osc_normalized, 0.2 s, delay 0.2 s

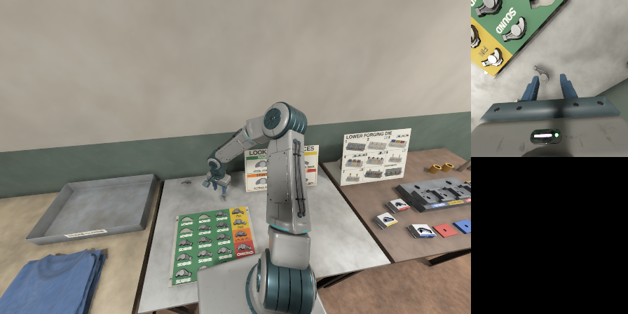R 526 86 70, 1 1 -100, 66 75 1, 42. Base. Camera 4 130 787, 71 -18 -68, -24 -97 0

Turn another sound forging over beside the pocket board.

[0.001, -0.036, -0.038, 0.001, 0.000, 0.187, 0.23, 0.000, 0.000, 0.000]
